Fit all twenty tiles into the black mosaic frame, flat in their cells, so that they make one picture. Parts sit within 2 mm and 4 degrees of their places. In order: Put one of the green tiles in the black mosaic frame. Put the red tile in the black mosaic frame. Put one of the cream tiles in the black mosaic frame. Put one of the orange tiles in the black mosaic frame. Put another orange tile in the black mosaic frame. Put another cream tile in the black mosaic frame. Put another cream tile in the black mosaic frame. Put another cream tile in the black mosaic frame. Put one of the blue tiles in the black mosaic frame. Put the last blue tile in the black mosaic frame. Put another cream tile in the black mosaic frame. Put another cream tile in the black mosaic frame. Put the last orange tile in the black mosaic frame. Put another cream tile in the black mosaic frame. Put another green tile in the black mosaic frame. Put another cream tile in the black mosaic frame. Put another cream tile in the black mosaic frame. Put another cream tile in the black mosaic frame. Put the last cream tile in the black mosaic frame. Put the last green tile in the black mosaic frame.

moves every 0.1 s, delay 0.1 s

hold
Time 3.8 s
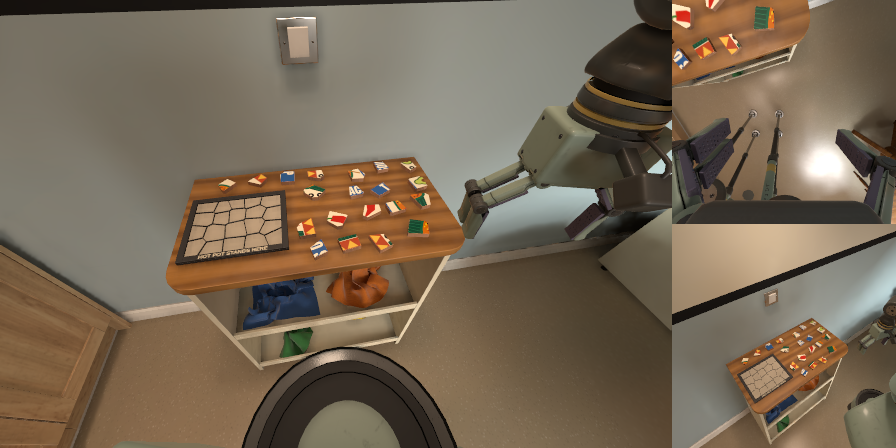C549 R563562303501600500599499489120e586540225

Re503504503
Re507511508
hold
hold
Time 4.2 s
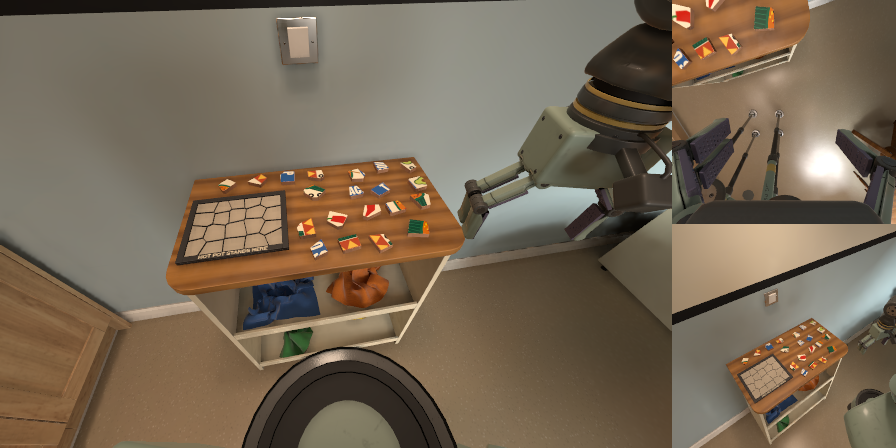C549 R563562303501600500599499489120e588543227

hold
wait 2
B501498503
B506492513
B513483527
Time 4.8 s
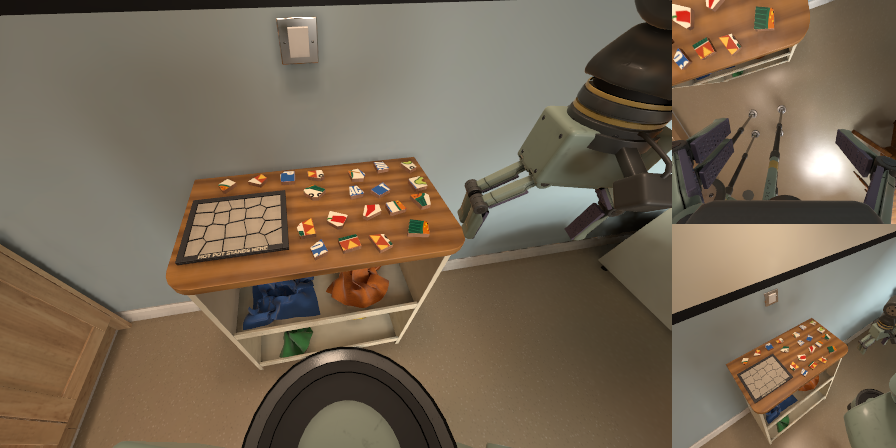C549 R563562303501600500599499489120e588543227

B519474540
B523469548
B524468550
B522471546
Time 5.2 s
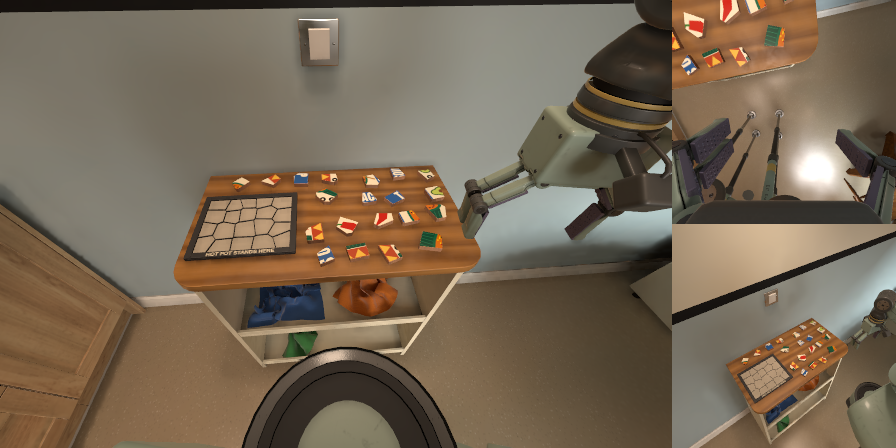C549 R563562303501600500599499489120e587543227

B518476539
B511484525
B504494510
hold
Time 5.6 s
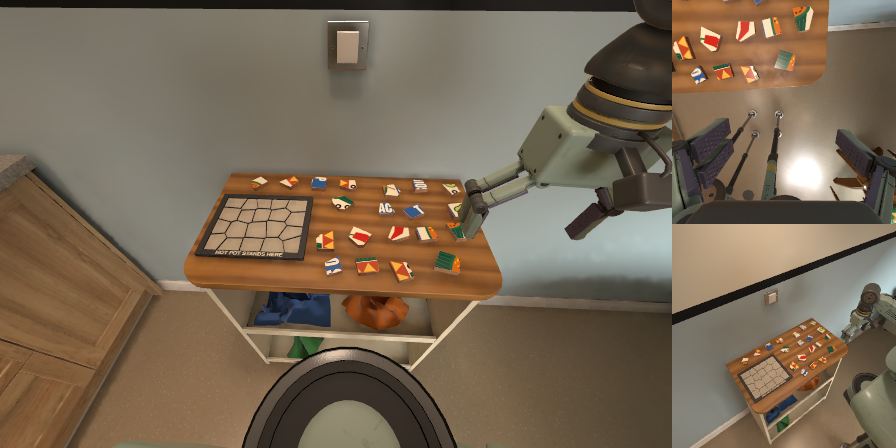C549 R563562303501600499599499489120e587543227

hold
hold
hold
hold
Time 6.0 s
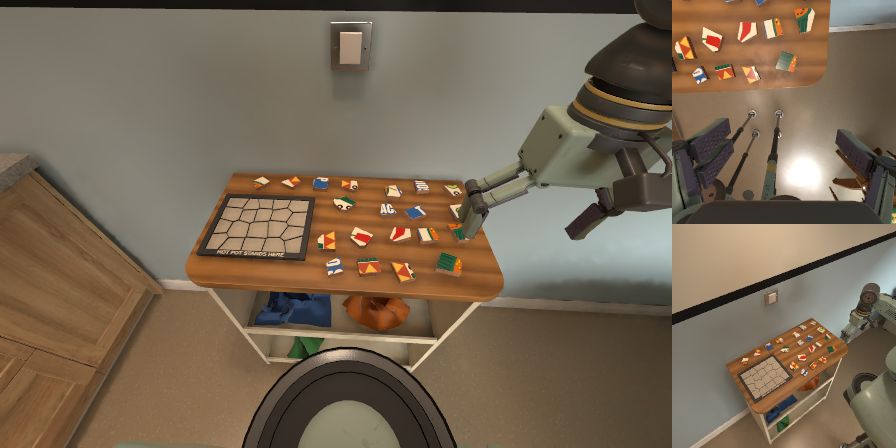C549 R563562303501600500599499489120e588543227

hold
R500500502500501500460e498496498
R501501505500502500460e496491498
R502506511500505500460e497492502
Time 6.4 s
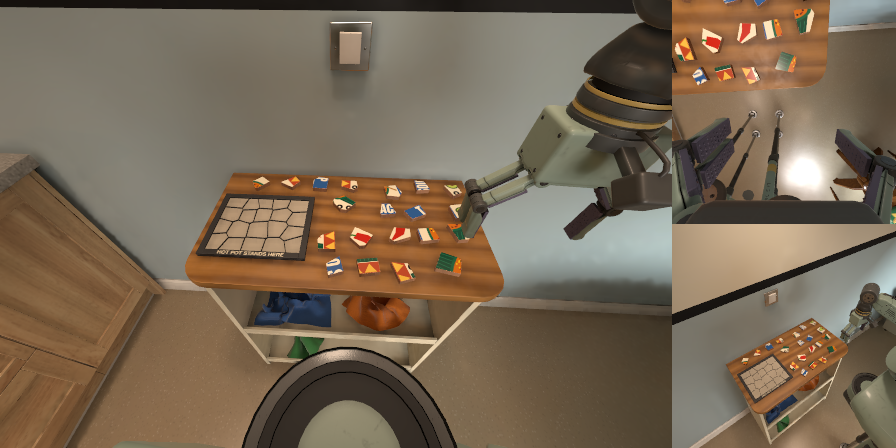C549 R563562304501600500599499487114e587541227

R504514518500509500460e500496508
R505525522500511500460e503502511
R505535524500512500463e505505511
R504542524501512500500e506509512
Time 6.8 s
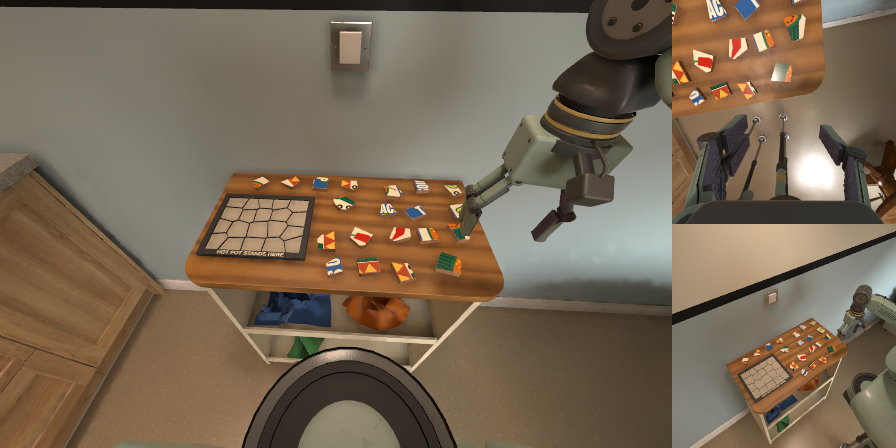C549 R565572313500600499596499472079e588541231

R504545525501512500500e507511513
R505545525501512500500e507512515
R505545524501511500500e507512516
R503546519501509500500e507515513
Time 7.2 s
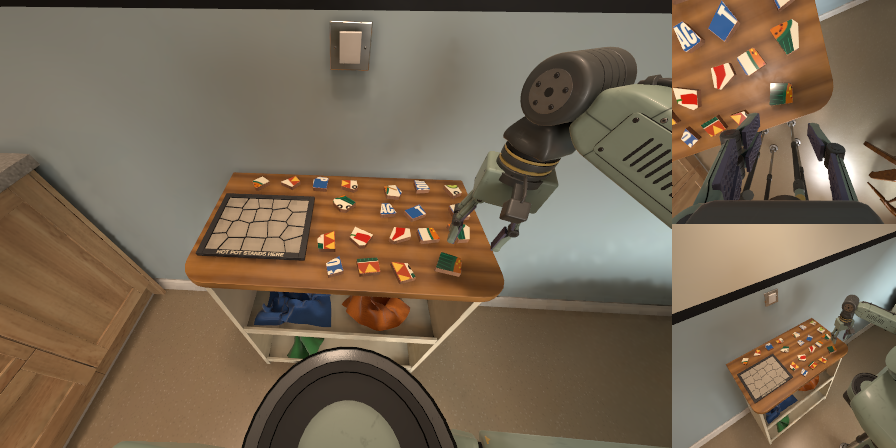C549 R567592324500600499590500456060e591546238

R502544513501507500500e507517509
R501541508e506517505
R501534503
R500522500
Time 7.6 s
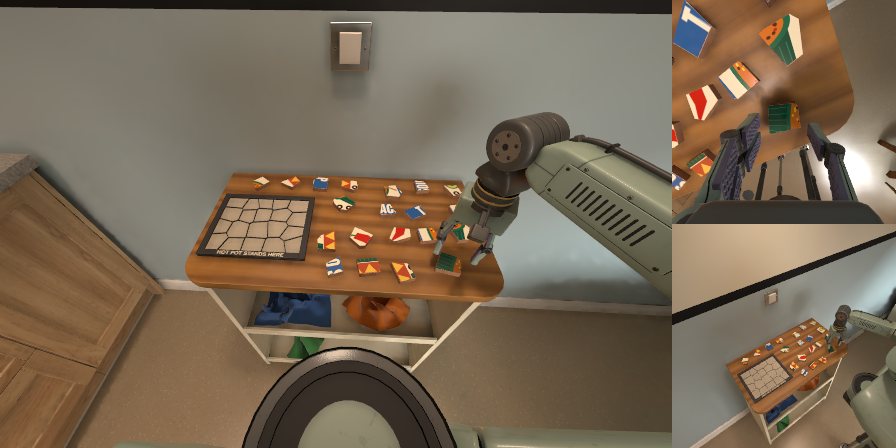C549 R568608327500600500587500450060e593551241

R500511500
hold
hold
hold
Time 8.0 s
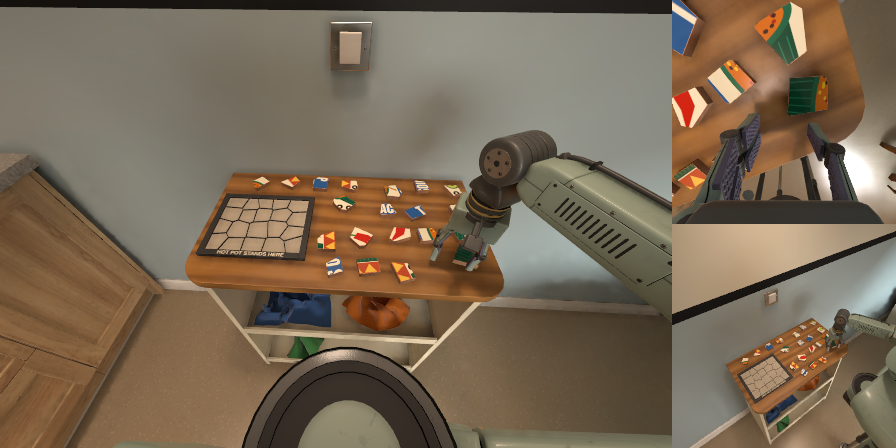C549 R568612328500600500587500450060e594555241

hold
R502500501500501500500
R505500502
R512500505500501500500
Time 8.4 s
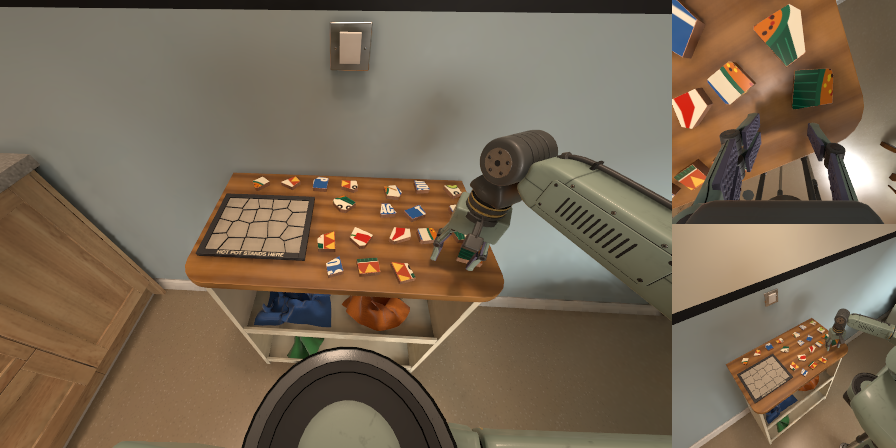C549 R569612328500600500586500450060e594555241

R517500507500502500500
R517500507500502500500
R514500506500502500500
R508500504
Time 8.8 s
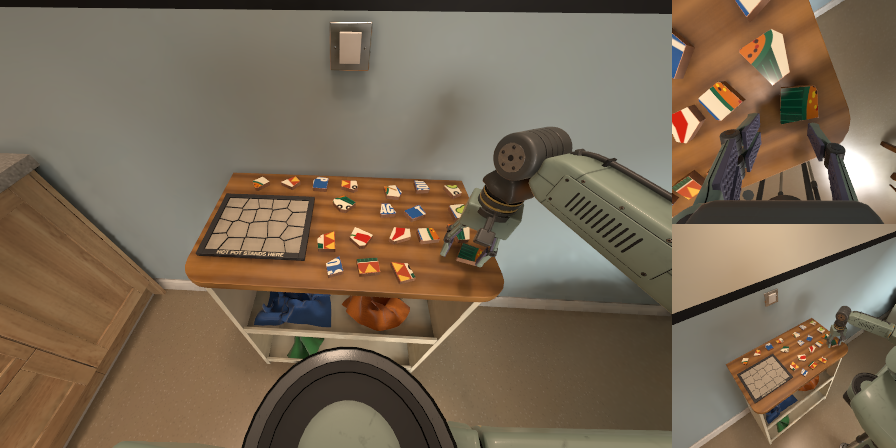C549 R575612331500600500585500448060e594556242

R503500501
R501500500
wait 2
R502500501500500500497
R504500501e499496501
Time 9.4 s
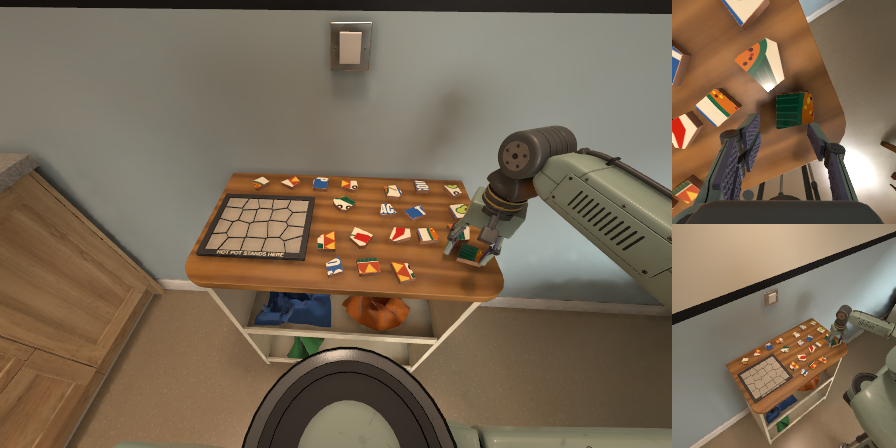C549 R577612331500600500585500447060e594556242

R508500503500501500500
R512499505
R512500505
R509501504
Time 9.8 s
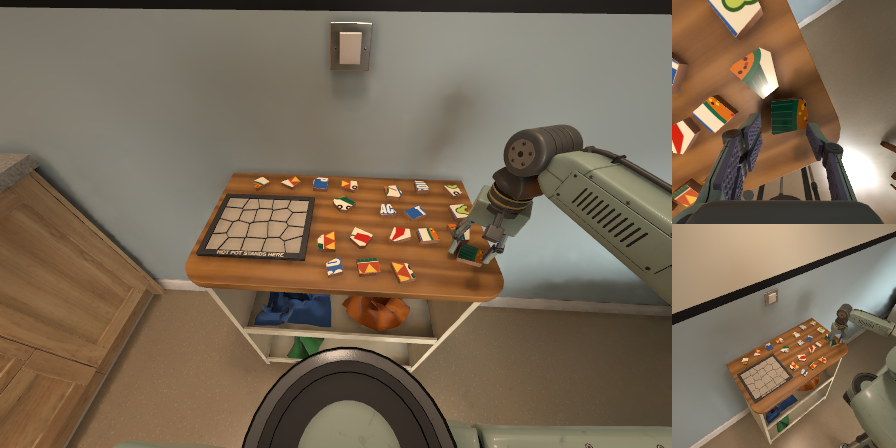C549 R581612333500600500584500446057e594556244

R505501502
R502500501
hold
R500500500
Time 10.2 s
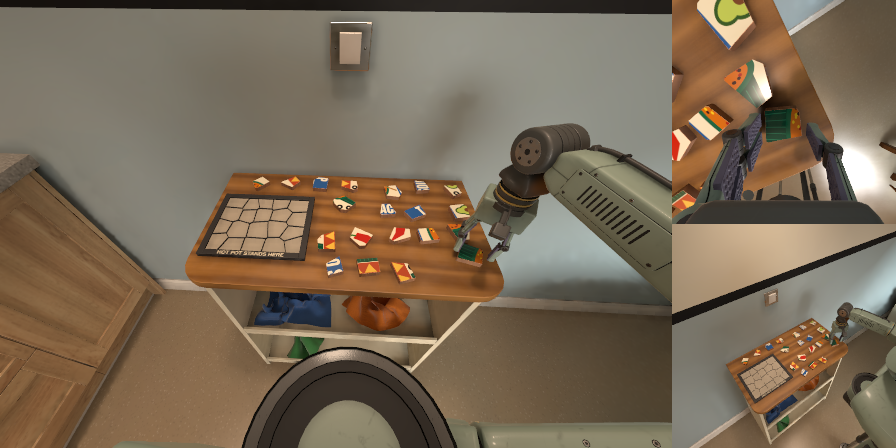C549 R583612334500600500584500446057e594556244

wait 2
R499505500
R499510500
R499510500
R500507501
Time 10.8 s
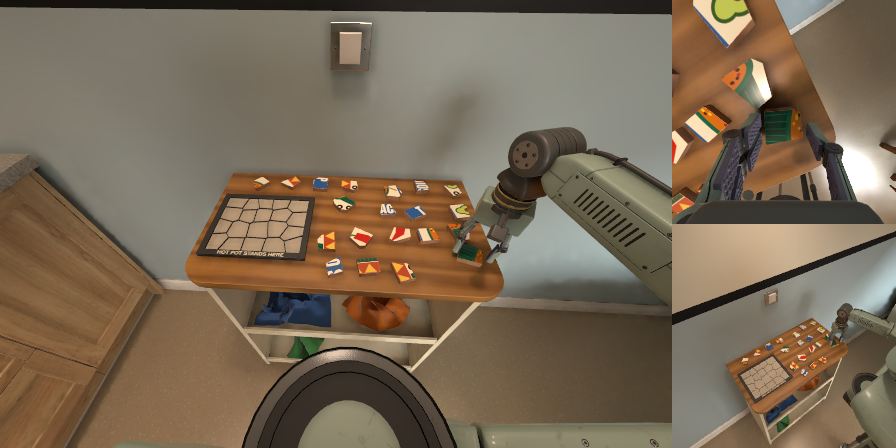C549 R582615334500600500584500446057e595558244

R501504501
R501502500500500500489
R500501500
R500500500500501500500
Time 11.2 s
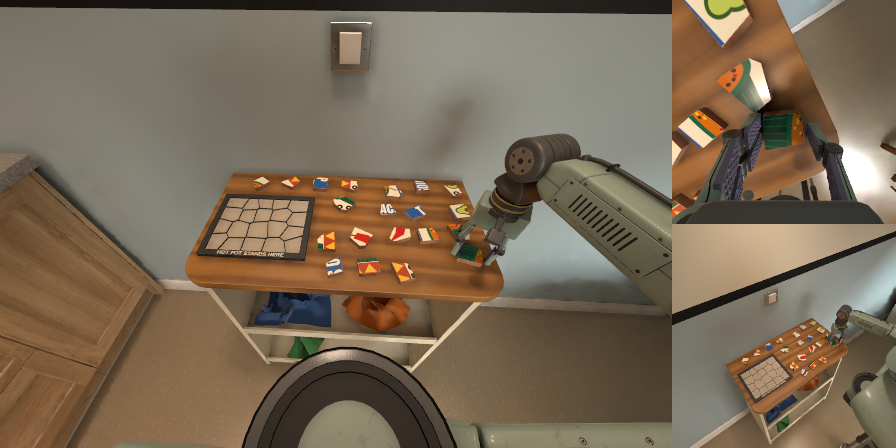C549 R583617334500600500584500446057e595558244

R500500500
hold
R500500500500500500495
hold
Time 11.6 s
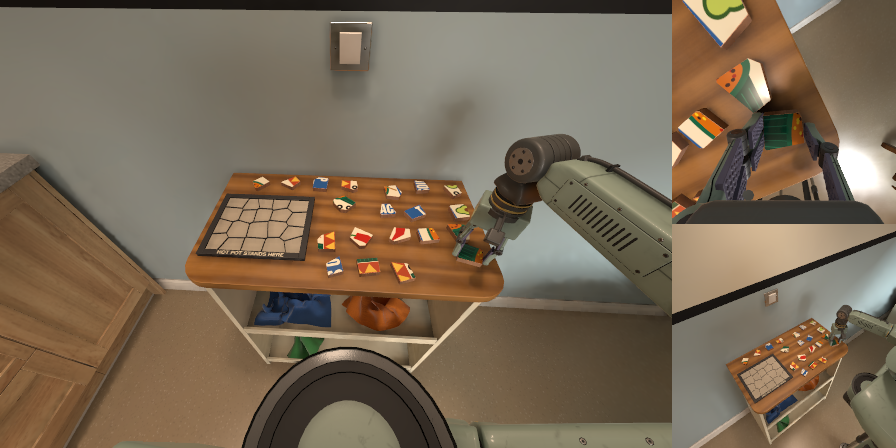C549 R583617334500600500584500446050e595558244

hold
hold
R500491500
R499482500e497488501
R495477500500498500500
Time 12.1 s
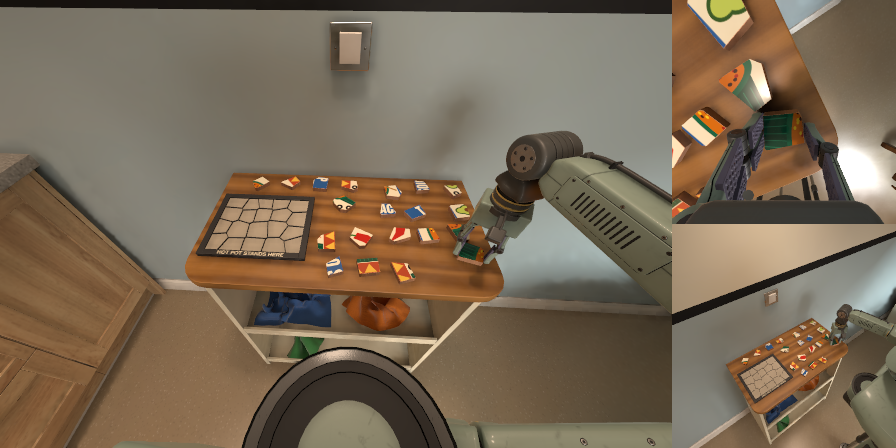C549 R582613334500600500584500446050e594556244

R488479501500494500500
R472486504500487500500
R456494507500480500500e499496517
R446498508500475500500e499497523
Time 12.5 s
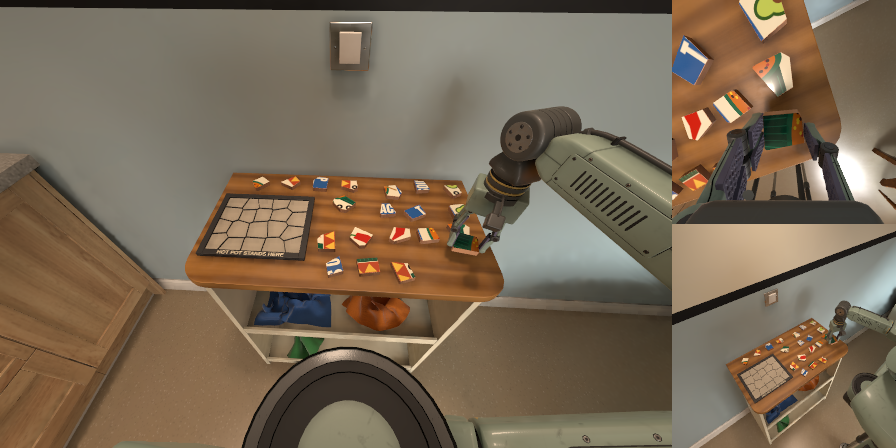C549 R571607336500600500592500462050e593553248

R440499509500472500500e499499529
R438500509500471501500e497500535
R440500509500472501500e495500538
R440500509500472501500e493502542
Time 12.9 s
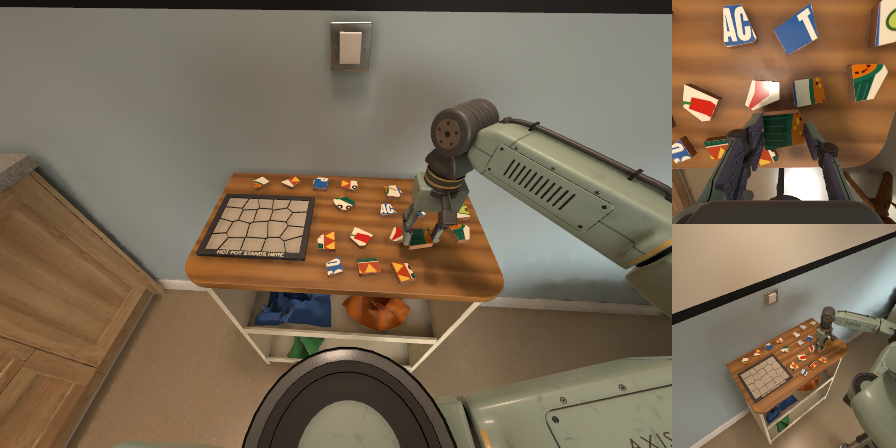C549 R544607339500600500600500504050e592552263

R440500509500472500500e489499545
R439500509500472500500e485499548
R439500508500472501500e481500549
R438500509500471501500e478501550
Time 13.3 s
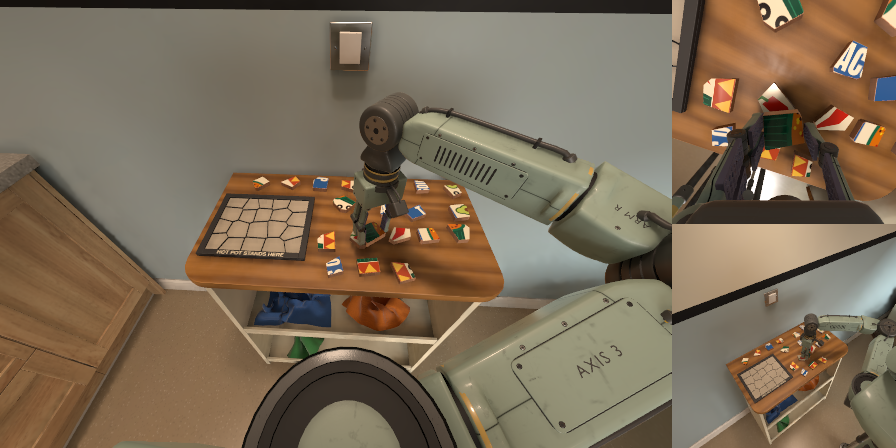C549 R521607343501600500591499541050e588552278

R440500509500472501500e473502550
R440500509500472501500e468501549
R439500509501472501500e462501548
R438500509501471501500e458501546
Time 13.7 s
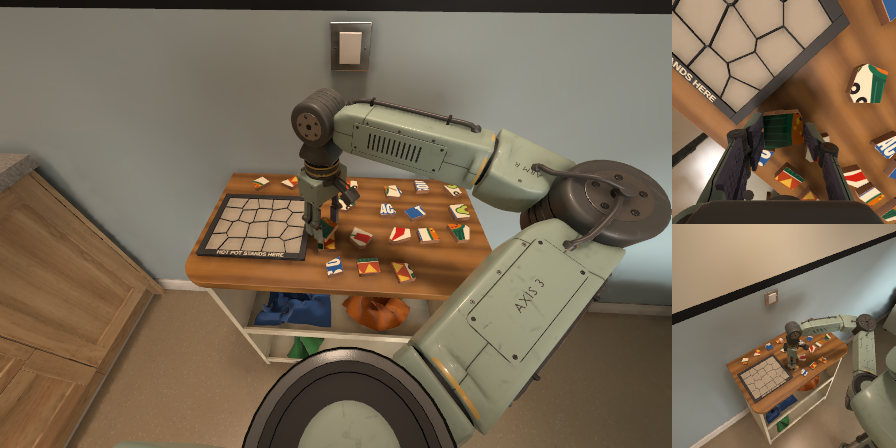C549 R491607347500600500561500579050e571552306

R440500509501472501500e456503542
R440500509500472501500e453504539
R443501509500473500500e452504534
R454502507501479500500e462504524
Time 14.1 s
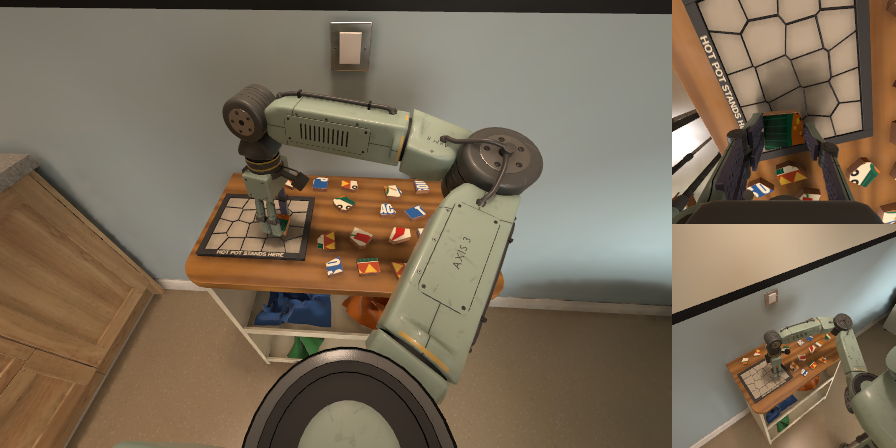C549 R467607350500600499528501596050e555553320

R467503505501485501500e472505516
R482505503501491501500e486505508
R494505502500497501500e495503503
R500504501
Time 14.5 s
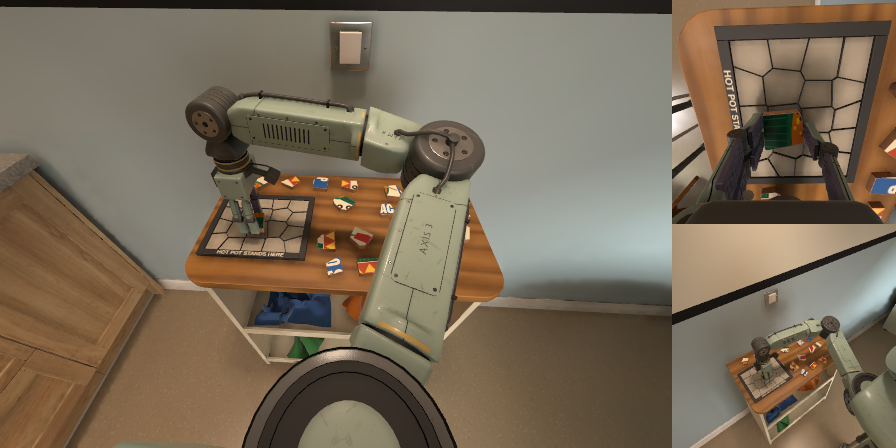C549 R455609352500600500507500600050e542555328

R501503500
R501503500
hold
R500500500
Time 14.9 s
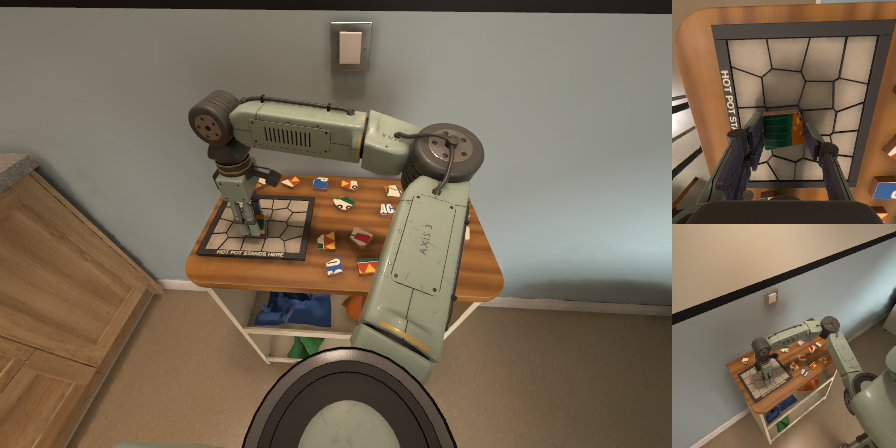C549 R455610352500600500508500600050e542556328

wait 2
R500505501
R501509501
R501510501
R501508500
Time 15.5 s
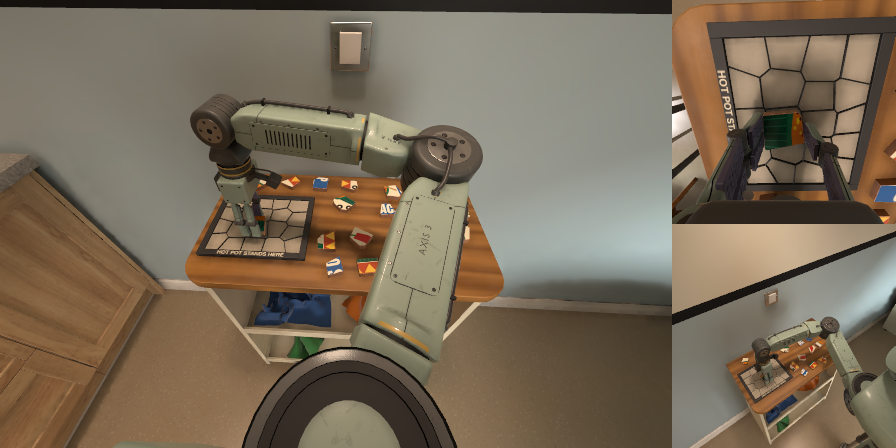C549 R455612352500600500508500600050e542557329

R500505500
R500502500
R500501500
hold
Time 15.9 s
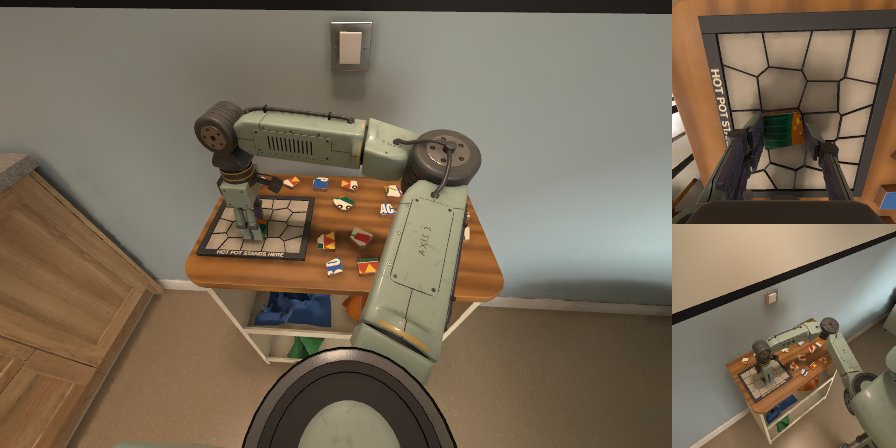C549 R455614353500600500508500600050e543558329

hold
R500501500500500500510
R500501500500500500505
hold
hold
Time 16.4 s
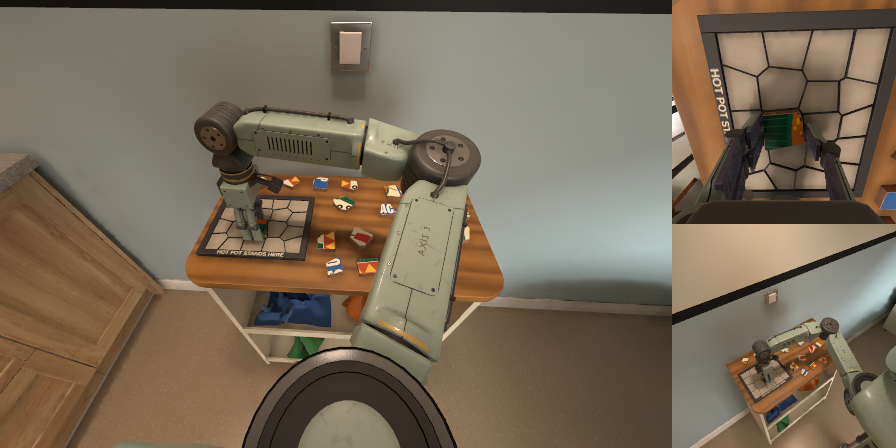C549 R455615353500600500508500600055e542558329

hold
hold
R500493500
R500486500
R504483499500502500500
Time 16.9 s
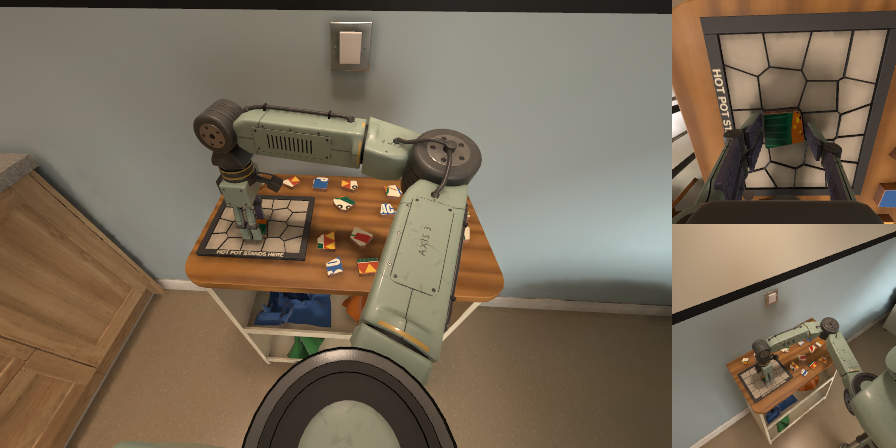C549 R455612353500600500508500600055e542557328

R511486495500506500500e508489493
R525490490500515500500e524489485
R540495484500523500500e537491476
R550498480500529500500e546493468
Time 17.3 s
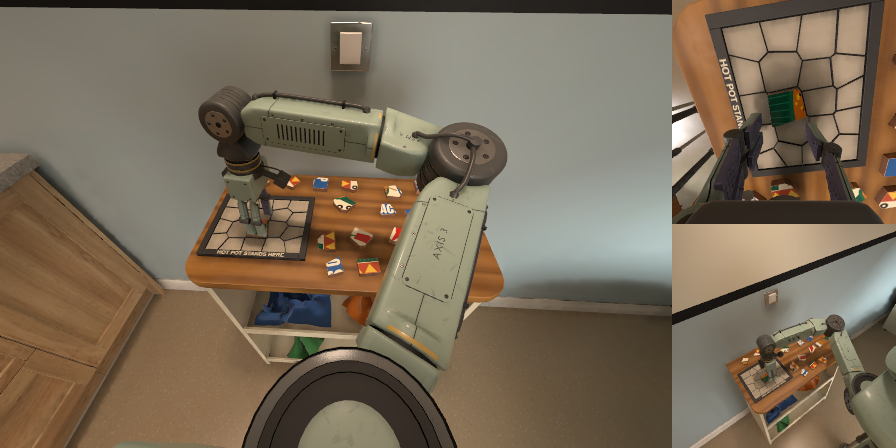C549 R466607348500600500529500596055e552553322

R554499478500531500500e547495462
R556500477499533500500e547495456
R556500478499533500500e544494451
R556500478499533499500e540494447
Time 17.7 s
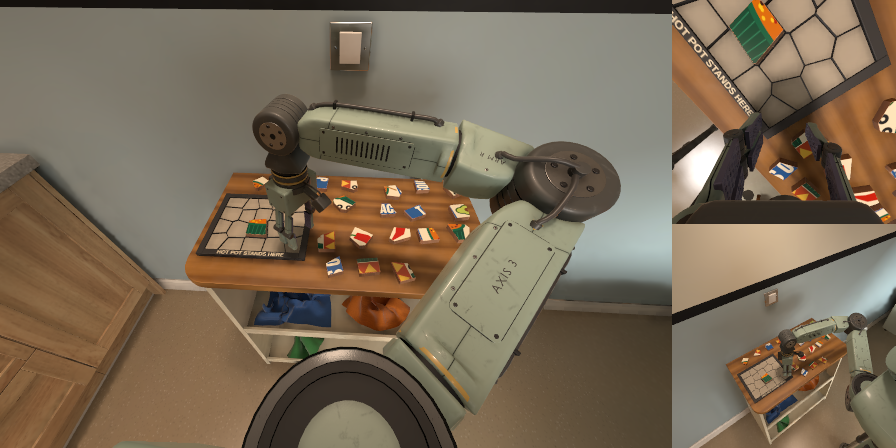C549 R490607339499600501570500571055e573551303

R555500478499532499500e536496444
R555501478499532500500e532499440
R553502479499531500500e527500440
R544505482499526500500e518502450
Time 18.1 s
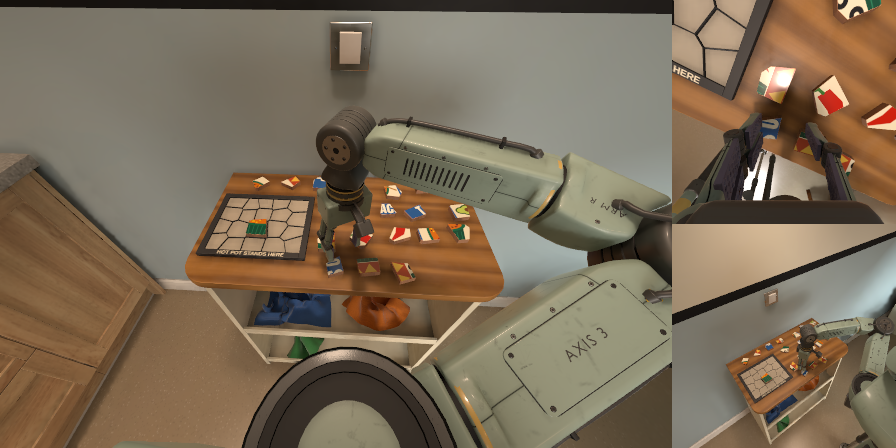C549 R513607329499600501595500531055e588550277

R531508487499518499500
R517509494499510499500
R507509498
R501506500
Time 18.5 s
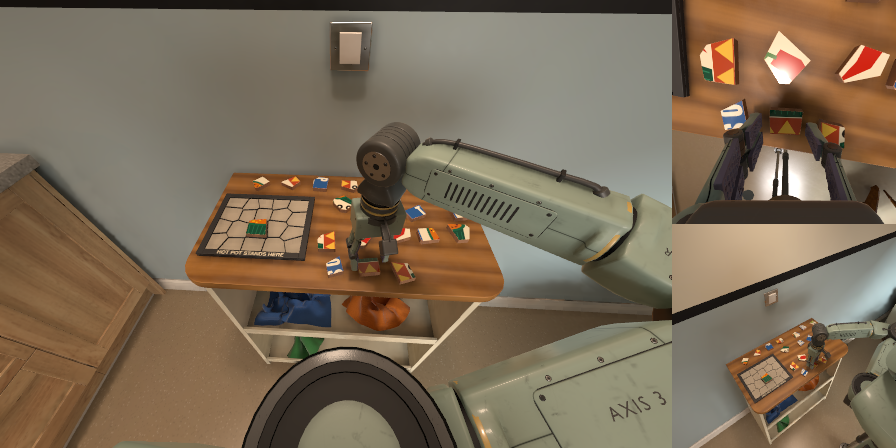C549 R522611326500600500599500513055e591552267

R500503500
hold
hold
hold
R500505500
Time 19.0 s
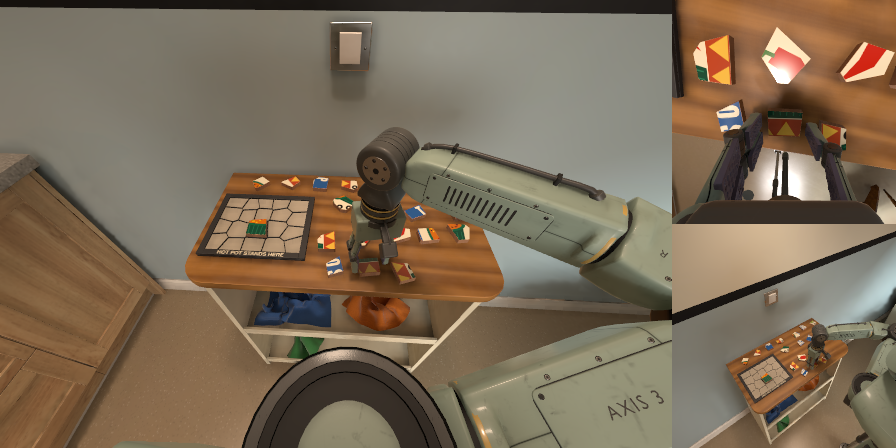C549 R522612326500600500599500514055e591552267

R501509500
R501510501
R500507501
R500504500
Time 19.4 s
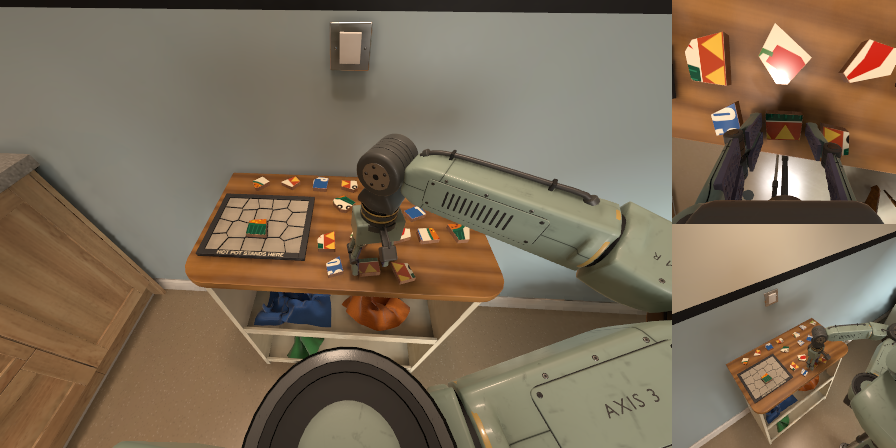C549 R523615326500600500599500514055e592554268

R500502499500499500488
R500501500500500500500
hold
R500500500
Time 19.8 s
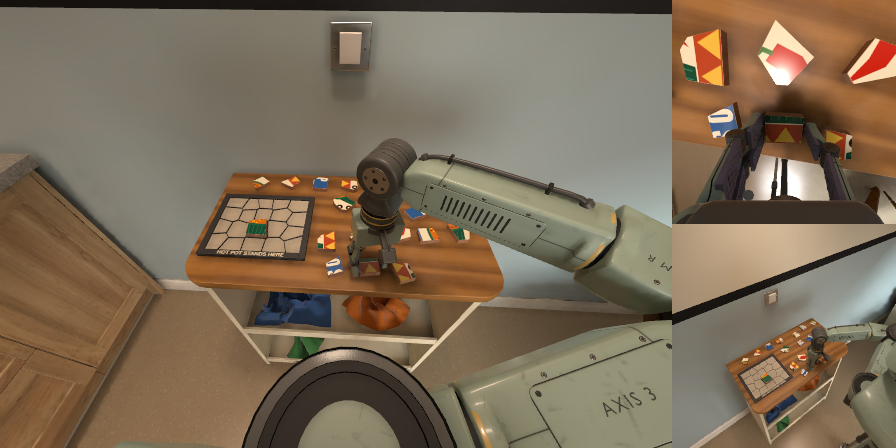C549 R523616326500600500599500514050e592554268

R500498500
R500491500
R499482500500500500495e498489497
R496479501
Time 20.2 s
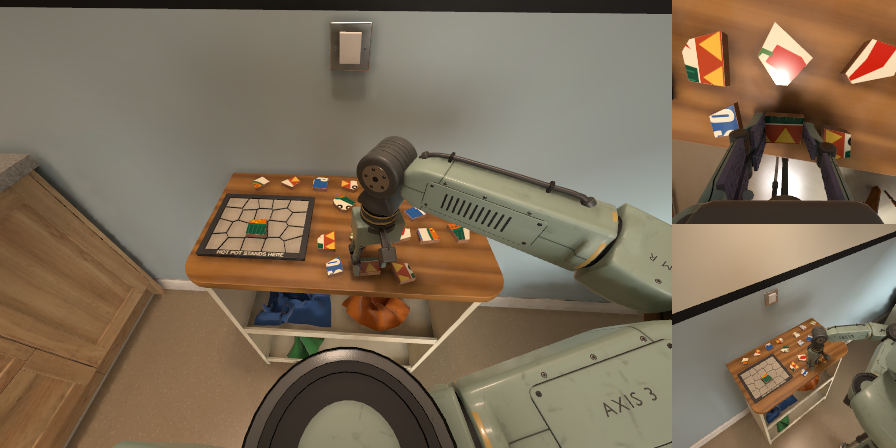C549 R522614326500600500599500514047e591552267

R489480502500501500500
R475487505500502500500
R460493509500503500500
R451498511500503500500e479499554
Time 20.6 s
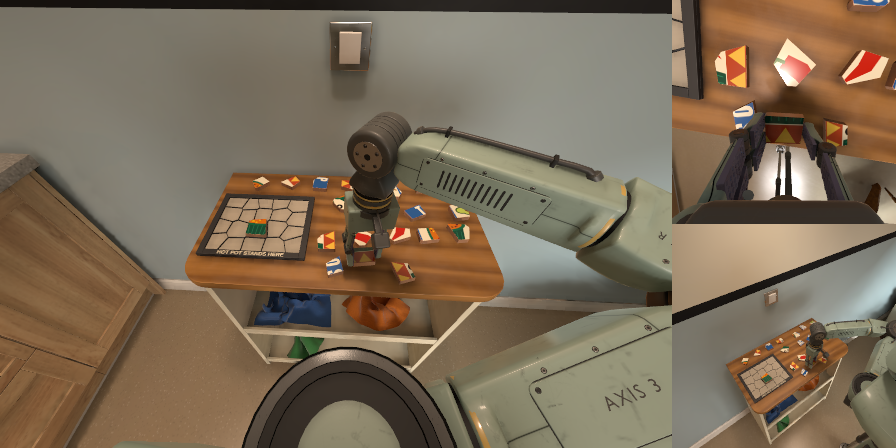C549 R515606327500600500599500512047e586546277

R444500512500504500500e473501559
R444501512500504501500e467500556
R445500512500504501500e464505554
R443500512500504501500e459502550
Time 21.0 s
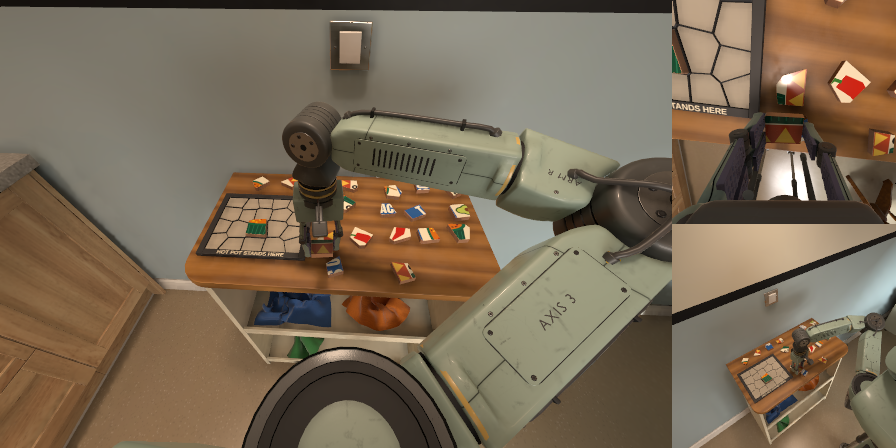C549 R494606332501600500600499507047e577546296

R444501512500504500500
R445500512501504500500e455502540
R446501511501504501500e455511538
R457504509501503501500e463511528
